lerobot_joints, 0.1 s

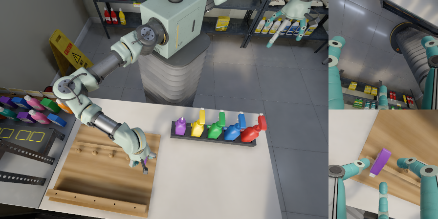R joints 62 93 -76 108 -120 91 -48, 323 -543 106, 0 0 -100, -81 -58 0, 58, tips 0 -37 147, 32 19 146, -32 19 147. L joints 127 38 -99 97 -103 125 -74, 451 199 416, 0 0 -100, 0 -100 0, 142, tips 0 82 147, 71 -41 147, -71 -41 147. Torso joints 454. Base. Camera 526 -591 879, -34 34 -88, 72 69 -1
{"right_j1.pos": 61.7, "right_j2.pos": 93.2, "right_j3.pos": -75.7, "right_j4.pos": 107.6, "right_j5.pos": -119.7, "right_j6.pos": 90.8, "right_j7.pos": -47.6, "right_grip.pos": 41, "right_thumb_x.pos": 0.0, "right_thumb_y.pos": -36.9, "right_thumb_z.pos": 146.7, "right_index_x.pos": 32.3, "right_index_y.pos": 18.6, "right_index_z.pos": 146.4, "right_middle_x.pos": -32.3, "right_middle_y.pos": 18.8, "right_middle_z.pos": 146.7, "left_j1.pos": 127.0, "left_j2.pos": 38.4, "left_j3.pos": -99.2, "left_j4.pos": 97.3, "left_j5.pos": -103.5, "left_j6.pos": 124.9, "left_j7.pos": -74.4, "left_grip.pos": 100, "left_thumb_x.pos": 0.0, "left_thumb_y.pos": 82.0, "left_thumb_z.pos": 146.6, "left_index_x.pos": 71.1, "left_index_y.pos": -41.0, "left_index_z.pos": 146.5, "left_middle_x.pos": -71.1, "left_middle_y.pos": -41.0, "left_middle_z.pos": 146.5, "t1.pos": 454.3, "forward.pos": 0.0, "left.pos": 0.0, "turn_left.pos": 0.0}

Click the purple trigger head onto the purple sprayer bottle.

{"right_j1.pos": 59.6, "right_j2.pos": 92.0, "right_j3.pos": -77.7, "right_j4.pos": 106.4, "right_j5.pos": -119.1, "right_j6.pos": 85.9, "right_j7.pos": -45.0, "right_grip.pos": 27, "right_thumb_x.pos": 0.0, "right_thumb_y.pos": -24.9, "right_thumb_z.pos": 146.7, "right_index_x.pos": 22.2, "right_index_y.pos": 12.5, "right_index_z.pos": 146.4, "right_middle_x.pos": -21.7, "right_middle_y.pos": 12.8, "right_middle_z.pos": 146.7, "left_j1.pos": 127.0, "left_j2.pos": 38.4, "left_j3.pos": -99.2, "left_j4.pos": 97.3, "left_j5.pos": -103.5, "left_j6.pos": 124.9, "left_j7.pos": -74.4, "left_grip.pos": 100, "left_thumb_x.pos": 0.0, "left_thumb_y.pos": 82.0, "left_thumb_z.pos": 146.6, "left_index_x.pos": 71.1, "left_index_y.pos": -41.1, "left_index_z.pos": 146.5, "left_middle_x.pos": -71.1, "left_middle_y.pos": -41.0, "left_middle_z.pos": 146.5, "t1.pos": 454.3, "forward.pos": 0.2, "left.pos": 0.1, "turn_left.pos": 0.0}
